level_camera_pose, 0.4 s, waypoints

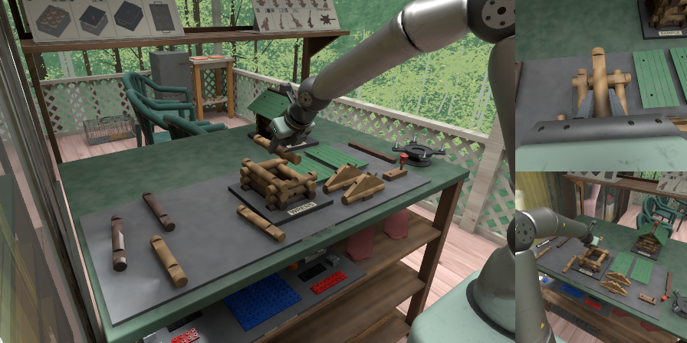R 53 344 843, -33 79 52, 83 -1 55, 26. Camera 504, 0 44 90, 100 0 0
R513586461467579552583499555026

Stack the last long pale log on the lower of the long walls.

R525595465466579551583500555018
